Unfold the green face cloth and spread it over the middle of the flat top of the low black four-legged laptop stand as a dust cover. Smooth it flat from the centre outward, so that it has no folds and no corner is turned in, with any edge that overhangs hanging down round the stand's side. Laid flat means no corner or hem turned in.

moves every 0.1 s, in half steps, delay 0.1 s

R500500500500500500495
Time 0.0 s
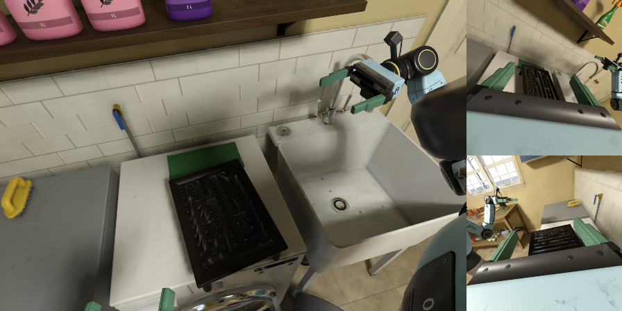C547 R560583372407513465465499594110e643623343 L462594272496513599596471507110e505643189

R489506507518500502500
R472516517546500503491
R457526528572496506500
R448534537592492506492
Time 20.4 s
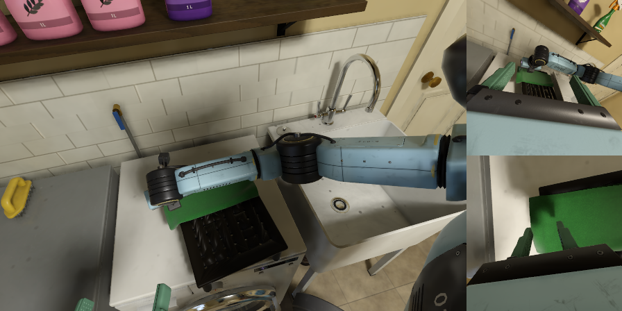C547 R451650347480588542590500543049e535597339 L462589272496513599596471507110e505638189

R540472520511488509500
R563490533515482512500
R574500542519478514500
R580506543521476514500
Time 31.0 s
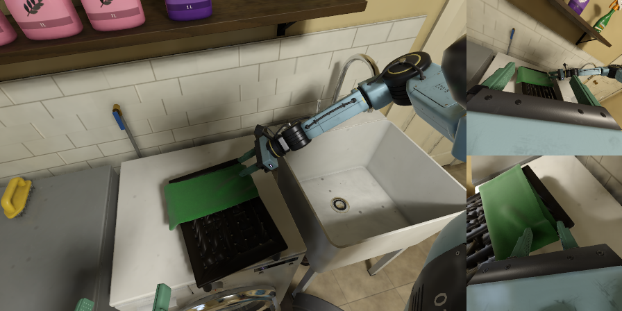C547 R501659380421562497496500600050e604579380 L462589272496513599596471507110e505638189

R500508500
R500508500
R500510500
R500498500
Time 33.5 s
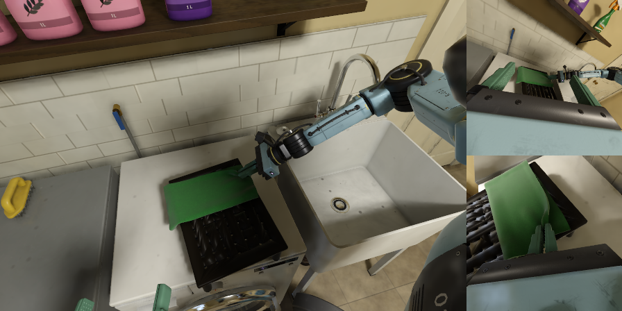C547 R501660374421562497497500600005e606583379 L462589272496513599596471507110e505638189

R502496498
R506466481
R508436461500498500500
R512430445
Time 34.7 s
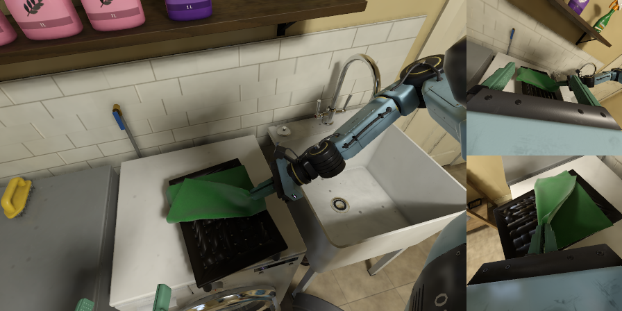C547 R510644340420560494492500600005e614582378 L462589272496513599596471507110e505638189

R513548453500496502510
R514542463500498500504
R513532469500498500525
R513520475
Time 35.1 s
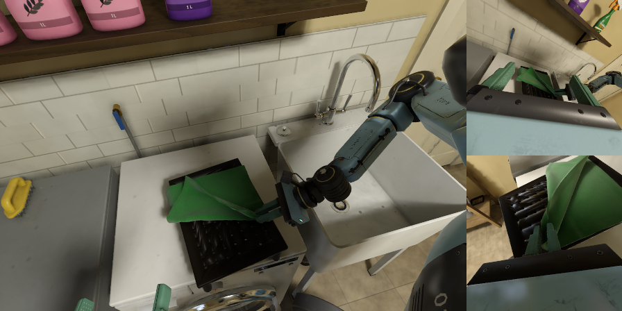C547 R513654330420559492490500599009e611590376 L462589272496513599596471507110e505638189

R514508481500500500529
R512488485
R509470491500500500504
R494456501
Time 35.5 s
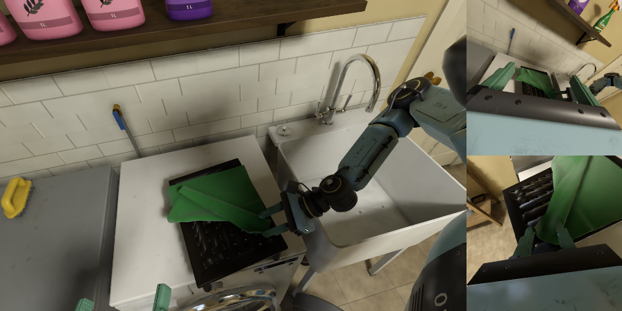C547 R516655326419559492490500599044e612592375 L462589272496513599596471507110e505638189

R472450513500500500503
R442458530
R425472542
R448486531
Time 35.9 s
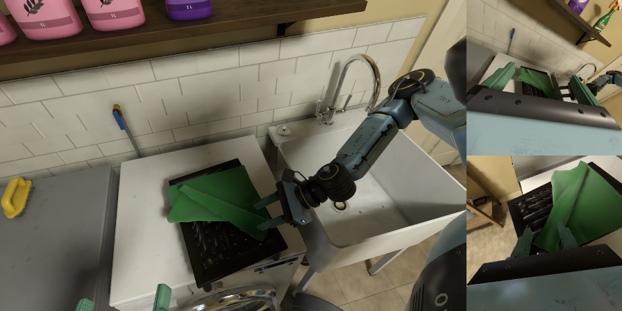C547 R507645330419559492489500599050e607587378 L462589272496513599596472507110e505638189

R483496510
hold
hold
R500500500
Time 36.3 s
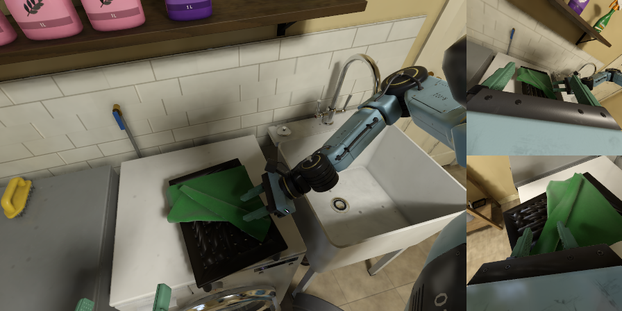C547 R503644332420559491489500599050e605587378 L462589272496513599596472507110e505638189

R494500503500502500500
R468502519500514500500
R438504534500526500504
R423506540500530500500
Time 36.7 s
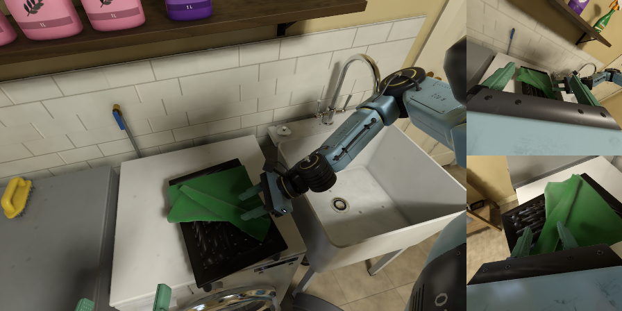C547 R500644334419559495494500600050e603588378 L462589272496513599596472507110e505638189

R421504542500532500500
R425504542500532500500
R427506540500530500500
R428512536500528502500
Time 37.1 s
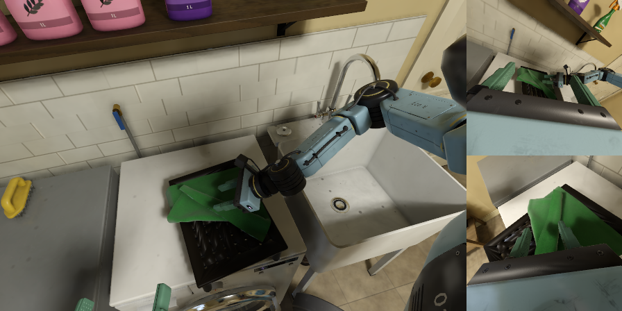C547 R481646344421559516520500598054e584595374 L462589272496513599596472507110e505638189

R432518533502524500500
R436522531502522500500
R441522528500520500500
R464516514500512500500
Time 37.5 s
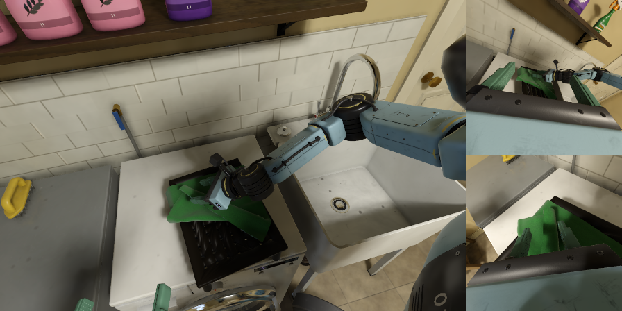C547 R468649350425559529536500593054e573599370 L462589272496513599596471507110e505638189

hold
hold
R502500500
R498504502
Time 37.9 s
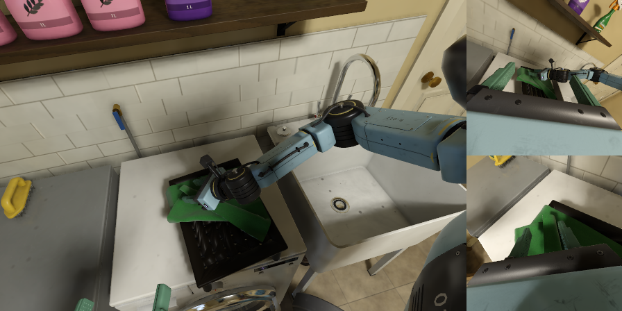C547 R463651352426559533541500591054e569601367 L462589272496513599596472507110e505638189

R491512511
R484518520
R481522524502498502500
R482522522
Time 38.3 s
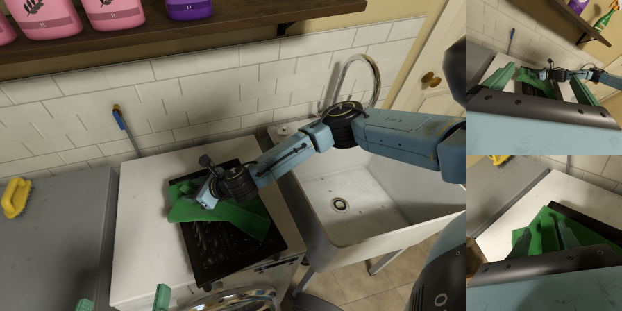C547 R460654355426559533541500591054e567601366 L462589272496513599596471507110e505638189

R488524515
R496524504500500500494
R500516498
R500504498500500500480
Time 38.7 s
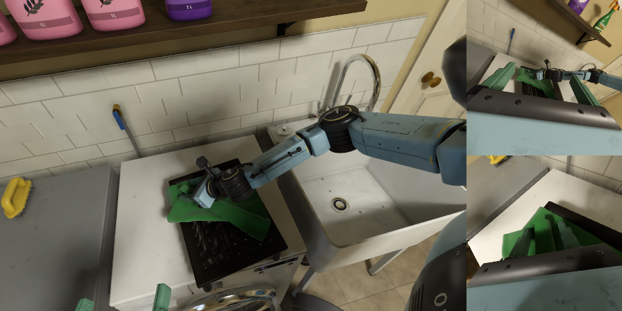C547 R458659357426558532540500592049e566603364 L462589272496513599596471507110e505638189

hold
R500500498500500500483
R498500498
R498500498500500500490
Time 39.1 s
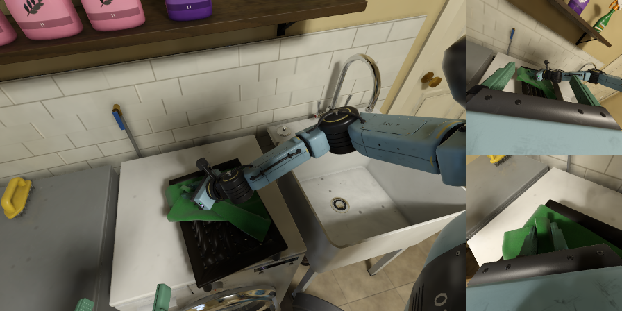C547 R458659357426558533540500592021e566603364 L462589272496513599596471507110e505638189

R498500500500500500491
R500500498500500500494
R500500498500502500495
hold
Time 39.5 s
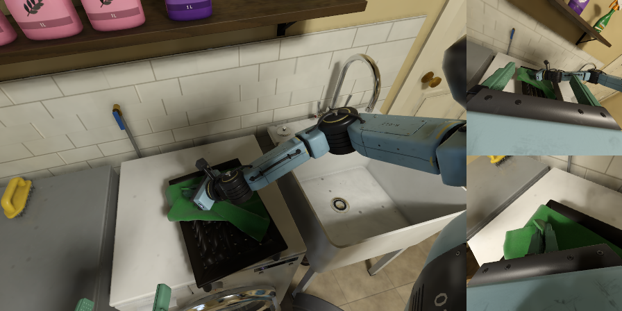C547 R458659357426558533540500592006e566604364 L462589272496513599596471507110e505638189

R500500500500500500500
hold
R500496498500498500500
R500466480500494500500
R500436460500488500500
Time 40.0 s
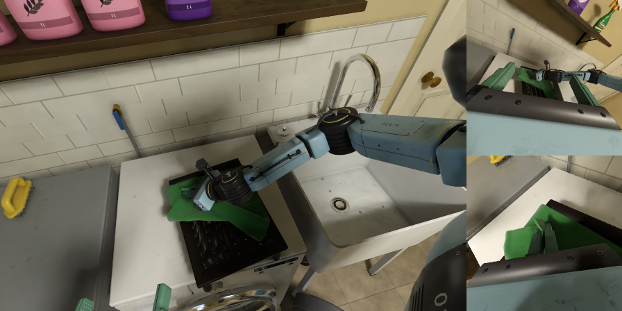C547 R458658356425558532540500592006e566602365 L462589272496513599596471507110e505638189

R502430444500482498500
R501440432500476498500
R502450426500474500500
R503462420498472500500
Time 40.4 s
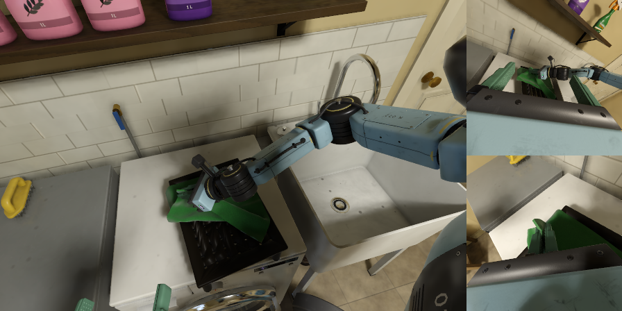C547 R459645345422559523528500596006e566597368 L462589272496513599596471507110e505638189

R503482414498470500500
R502502410500470500500
R501520416500470498500
R502534424500472498500
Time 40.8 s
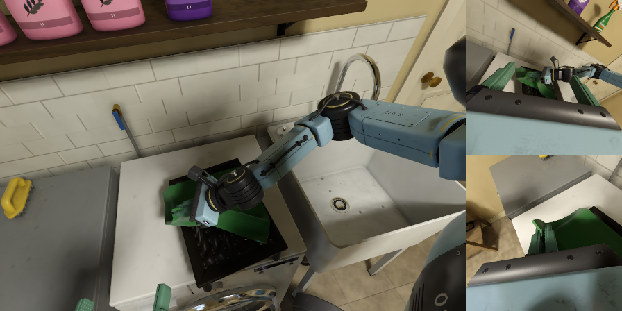C547 R460641324419559503503500600006e563596367 L462589272496513599596471507110e505638189

R503544438500478500500
R503548450500484500500
R504546458500486500500
R504542462500486500515
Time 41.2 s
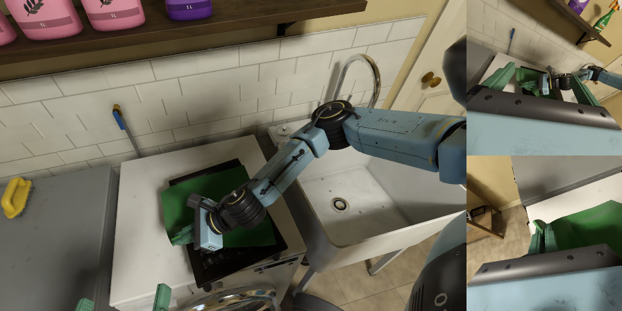C547 R460649312420559491489500599006e561599364 L462589272496513599596471507110e505638189

R503530468500490500500
R503518472500496500534
R503506476
R502492482500500500511
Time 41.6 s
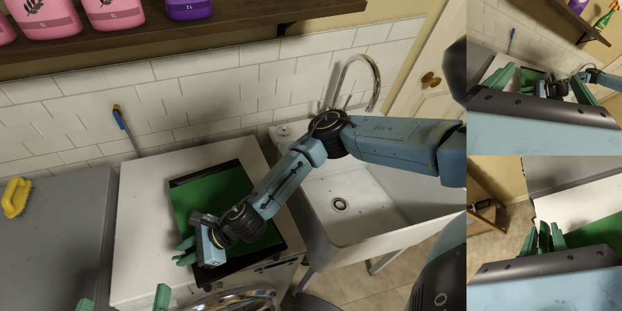C547 R461656304420559486482500598041e559604360 L462589272496513599596471507110e505638189

R503468486
R507446495500500500505
R525438515
R543444531
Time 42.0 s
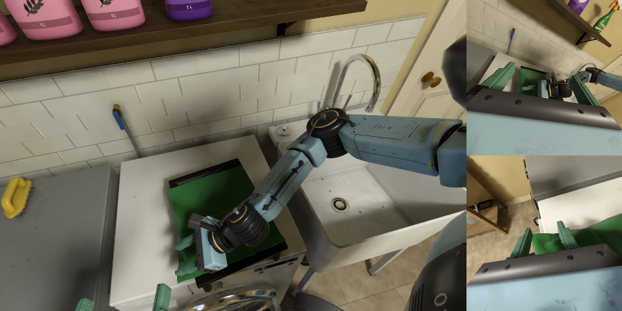C547 R462649301420559486482500598050e558601361 L462589272496513599596471507110e505638189

R532466524498500500500
hold
hold
hold
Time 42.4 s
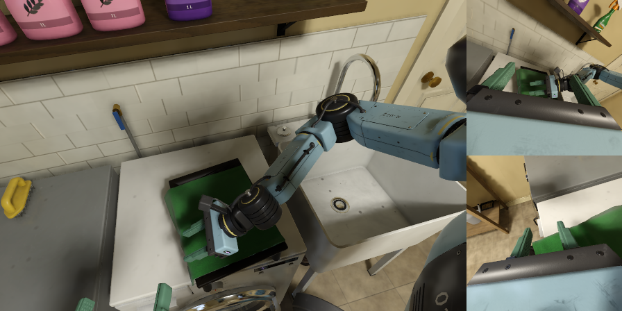C547 R468642306420559485482500598050e563596367 L462589272496513599596472507110e505638189

R502500500
hold
hold
hold
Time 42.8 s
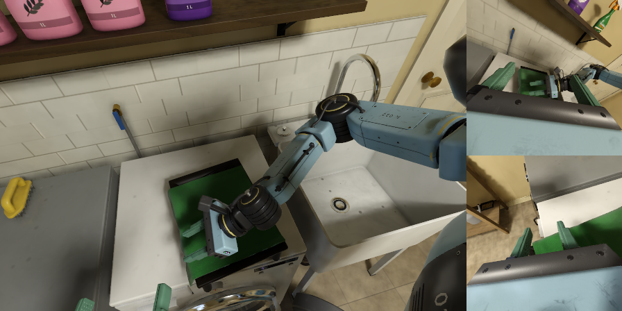C547 R468642306420559485482500598050e563596367 L462589272496513599596471507110e505638189

hold
hold
hold
hold
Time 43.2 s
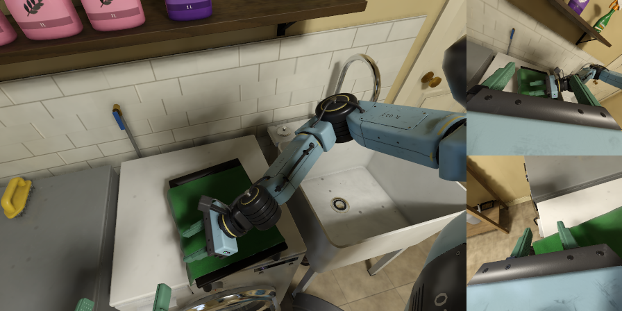C547 R468642306420559485482500598050e563596367 L462589272496513599596471507110e505638189

hold
hold
hold
hold
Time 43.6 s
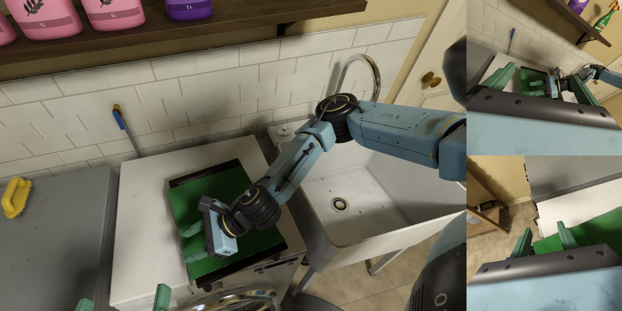C547 R468642306420559485482500598050e563596367 L462589272496513599596471507110e505638189

R518512536500508500500
R537524570500516500500
R545528585500518500500
R543526583500516500500
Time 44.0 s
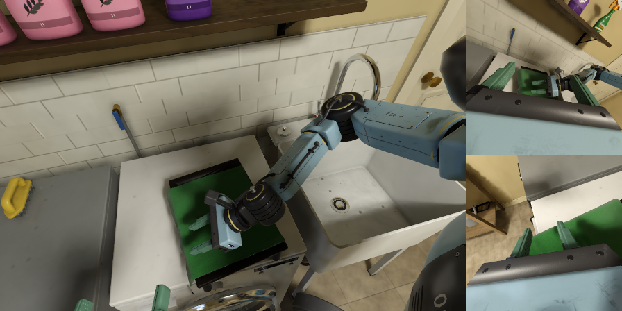C547 R473645316420559492490500599050e573597371 L462589272496513599596471507110e505638189

R544526581500516500500
R544528579500518500500
R540530575502518500500
R535532568502516500500
